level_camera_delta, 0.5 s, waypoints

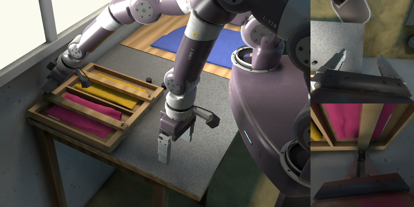R -349 766 1023, -60 79 14, -23 0 -97, 21. L 72 706 683, 0 100 0, -60 0 -80, 94. Base. Camera 849, 2 63 77, 100 -2 0

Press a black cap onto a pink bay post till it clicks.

R501505500500500499480 L500500500 B500500500
